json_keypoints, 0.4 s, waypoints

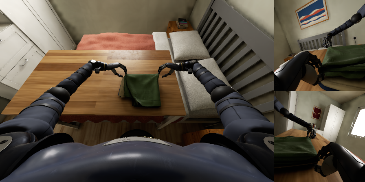R 593 -194 69, -19 61 -77, 47 75 47, 26, tips 15 26 124, 21 67 126, 4 67 125, -12 67 121, -27 69 109. L 593 108 70, -19 -60 -78, -46 75 -47, 25, tips 15 -27 124, 21 -67 126, 4 -67 126, -13 -68 122, -27 -69 110. Base. Head 0 60. Camera 117 0 632, 50 0 -87, 0 -100 0
{"right": {"points": [615.4, -266.7, 162.1, 582.3, -211.1, 58.5, 603.6, -177.0, 80.0], "thumb": [15.2, 26.4, 124.2], "index": [20.7, 67.0, 125.5], "middle": [3.9, 67.0, 125.4], "ring": [-12.5, 67.5, 121.4], "little": [-27.5, 69.3, 109.4]}, "left": {"points": [615.8, 180.0, 163.3, 582.9, 124.9, 59.4, 603.7, 90.8, 80.8], "thumb": [15.3, -26.8, 124.1], "index": [20.8, -67.0, 125.7], "middle": [3.8, -67.1, 125.7], "ring": [-12.6, -67.7, 121.9], "little": [-27.5, -69.4, 109.5]}, "base": [0.0, 0.0, 0.000], "head": [0.002, 1.049]}

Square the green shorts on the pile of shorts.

{"right": {"points": [506.8, -327.7, 248.6, 509.4, -293.0, 131.5, 521.7, -254.3, 152.1], "thumb": [15.1, 26.5, 124.2], "index": [20.6, 67.1, 125.6], "middle": [4.1, 67.4, 125.6], "ring": [-12.2, 66.9, 121.3], "little": [-27.4, 69.5, 109.4]}, "left": {"points": [507.4, 241.4, 249.8, 509.7, 207.1, 132.5, 521.8, 168.1, 153.1], "thumb": [15.2, -26.3, 124.0], "index": [20.8, -66.9, 125.7], "middle": [3.8, -67.7, 125.6], "ring": [-12.8, -67.1, 122.3], "little": [-27.4, -69.6, 109.5]}, "head": [0.004, 1.049]}
